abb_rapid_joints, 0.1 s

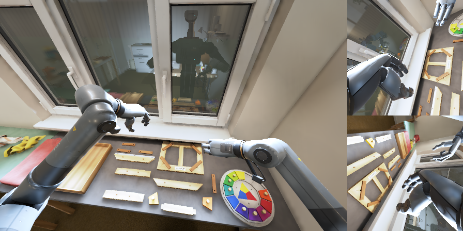R joints -9 48 4 129 -110 59 105, 458 -182 309, 64 -6 -76, 10 99 1, 43, tips 17 17 123, 26 77 125, 6 77 124, -13 41 66. L joints 25 46 -13 138 52 -92 6, 501 157 414, 19 12 -97, -69 72 -4, 42, tips 17 -18 123, 26 -76 125, 6 -76 124, -13 -40 66. Torso joints 744. Base. Camera 136 1 770, 78 1 -63, 1 -100 0
T_ROB_R: MoveAbsJ [-9.2,47.9,3.9,128.5,-110.0,59.5,104.5], vmax, fine, tool0;
T_ROB_R: g_MoveTo 42.8;
T_ROB_R: Set_thumb [17.0,17.3,123.3];
T_ROB_R: Set_index [26.2,76.5,124.8];
T_ROB_R: Set_middle [5.6,76.5,124.0];
T_ROB_R: Set_ring [-13.1,40.6,66.4];
T_ROB_L: MoveAbsJ [25.4,46.3,-13.0,138.2,51.9,-92.2,6.4], vmax, fine, tool0;
T_ROB_L: g_MoveTo 42.1;
T_ROB_L: Set_thumb [16.9,-17.7,123.4];
T_ROB_L: Set_index [26.2,-76.4,124.8];
T_ROB_L: Set_middle [5.6,-76.1,124.3];
T_ROB_L: Set_ring [-13.1,-40.2,66.4];
Set_torso [744.0];
Set_base [0.0,0.0,0.0];

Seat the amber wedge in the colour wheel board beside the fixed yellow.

T_ROB_R: g_MoveTo 42.7;
T_ROB_R: Set_thumb [17.1,17.4,123.3];
T_ROB_R: Set_index [25.9,76.0,124.8];
T_ROB_R: Set_ring [-13.2,40.6,66.5];
T_ROB_L: MoveAbsJ [23.0,47.7,-13.7,138.2,55.8,-90.5,-2.8], vmax, fine, tool0;
T_ROB_L: g_MoveTo 42.5;
T_ROB_L: Set_thumb [16.9,-17.4,123.4];
T_ROB_L: Set_index [26.1,-76.0,124.6];
T_ROB_L: Set_middle [5.6,-76.3,124.4];
T_ROB_L: Set_ring [-13.1,-40.2,66.8];
